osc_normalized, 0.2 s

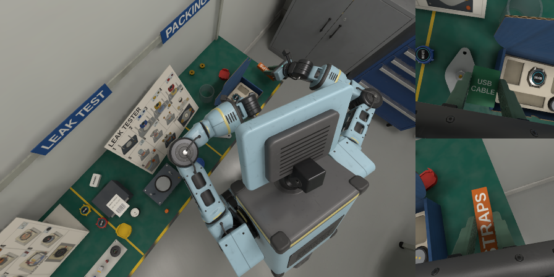R 606 -374 78, 63 14 -76, 23 -97 1, 27. L 498 -30 122, 33 11 -94, 34 -94 1, 43. Base. Camera 272 278 1003, 18 -18 -97, -52 -85 6

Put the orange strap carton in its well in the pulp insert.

[0.000, 0.000, 0.000, 0.000, 0.000, 0.000, 0.56, 0.190, -0.185, -0.091, 0.045, -0.080, 0.003, 0.25, 0.000, 0.000, 0.000]
